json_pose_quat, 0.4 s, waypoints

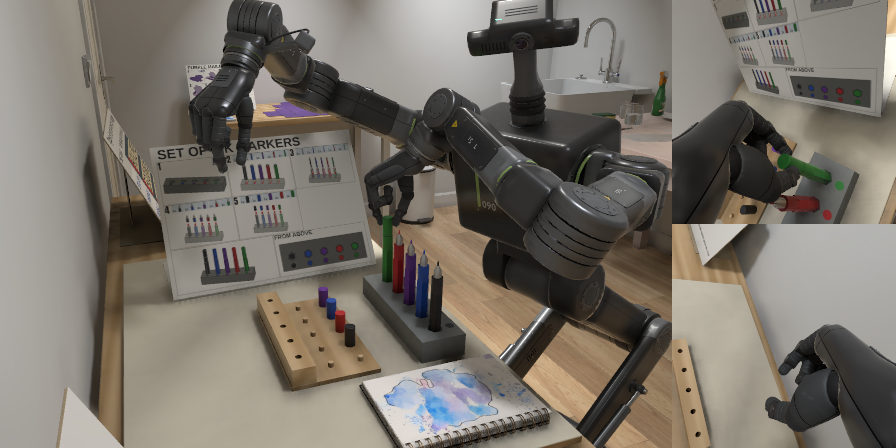R 649 -100 314, 0 0 -100, 89 45 0, 17, tips 15 25 124, 15 69 126, 6 44 74, -10 40 66, -21 39 60. L 373 -56 171, 0 -1 -100, -60 80 -1, 4, tips 15 -33 124, 16 -59 125, 6 -45 63, -10 -43 55, -22 -42 50. Base. Camera 1026 709 536, -54 -77 -35, -81 58 -2
{"right": {"position": [0.649, -0.100, 0.314], "rotation": [0.002, 0.524, 0.852, 0.001], "gripper": 0.017, "thumb": [0.015, 0.025, 0.124], "index": [0.015, 0.069, 0.126], "middle": [0.006, 0.044, 0.074], "ring": [-0.010, 0.040, 0.066], "little": [-0.021, 0.039, 0.060]}, "left": {"position": [0.373, -0.056, 0.171], "rotation": [0.001, 0.318, -0.948, 0.006], "gripper": 0.004, "thumb": [0.015, -0.033, 0.124], "index": [0.016, -0.059, 0.125], "middle": [0.006, -0.045, 0.063], "ring": [-0.010, -0.043, 0.055], "little": [-0.022, -0.042, 0.050]}, "base": [0.000, 0.000, 0.000]}

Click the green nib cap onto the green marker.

{"right": {"rotation": [0.002, 0.524, 0.852, 0.000], "thumb": [0.015, 0.024, 0.124]}, "left": {"position": [0.373, -0.055, 0.164], "rotation": [0.001, 0.318, -0.948, 0.005], "gripper": 0.000, "thumb": [0.018, -0.055, 0.115], "index": [0.020, -0.036, 0.115], "little": [-0.021, -0.041, 0.051]}}
